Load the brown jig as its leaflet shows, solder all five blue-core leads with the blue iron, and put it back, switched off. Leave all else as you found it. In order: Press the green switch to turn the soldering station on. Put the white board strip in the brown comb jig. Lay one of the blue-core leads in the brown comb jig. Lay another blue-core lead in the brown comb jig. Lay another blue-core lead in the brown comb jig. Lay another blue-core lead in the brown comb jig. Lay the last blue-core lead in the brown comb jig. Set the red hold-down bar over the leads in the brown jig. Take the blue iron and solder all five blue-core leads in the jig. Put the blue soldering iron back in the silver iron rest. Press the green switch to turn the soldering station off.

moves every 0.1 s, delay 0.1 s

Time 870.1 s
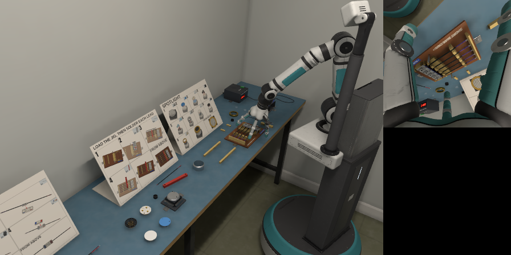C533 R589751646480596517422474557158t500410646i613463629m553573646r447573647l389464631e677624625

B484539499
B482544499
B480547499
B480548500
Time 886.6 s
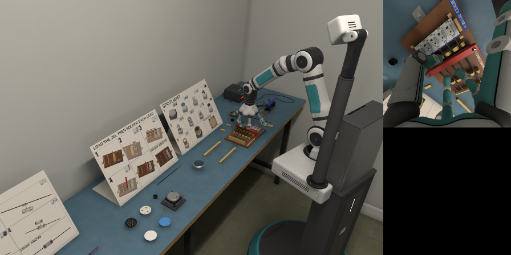C533 R586757668502600504442505419041t500471647i612464630m516523647r484523647l388463629e634632601

R519479520499509505500
R527483528498514508500
R534486535497520512500
R538489539497524515500
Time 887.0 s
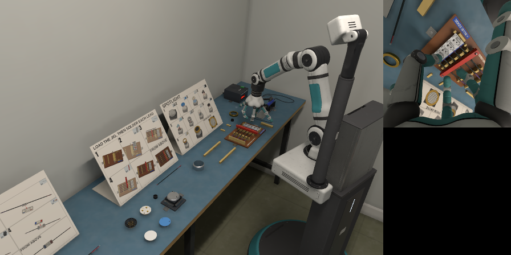C533 R596749680490599502426494433043t500471647i611464631m517524647r483524647l388463629e641630602

R540493540497526515500
R540495541497527515500
R539496541497527515500
R539496540497526515500
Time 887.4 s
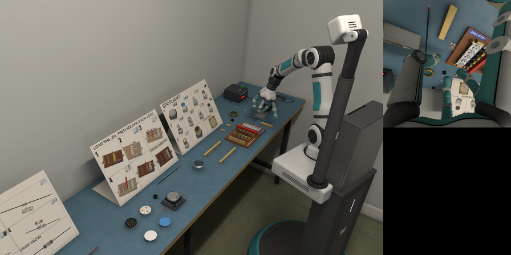C533 R611747696471596505411475463043t500471647i611464631m517524647r483524647l388463629e647632608

R539496540497526515500
R540496540498526515500
R539496539498527515500
R538497539497527515500
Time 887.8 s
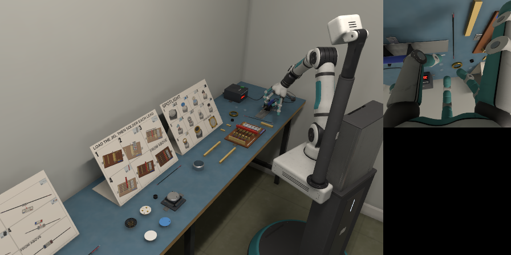C533 R629745716452586518413450506043t500471647i611464631m517524647r483524647l388463629e658637618

R538498540497526515500
R535500539498524514500
R529504537499519511500
R520509530499512507500
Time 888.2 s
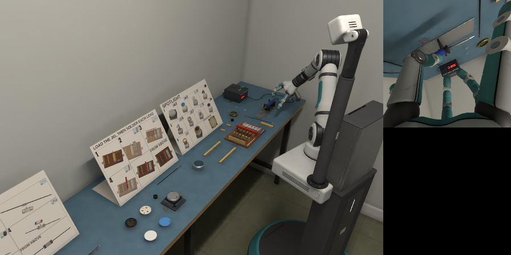C533 R643745732444577531431436534043t500471647i611464631m517524647r483524647l387463629e664642625

R509514522500507504500
R501512513
hold
hold
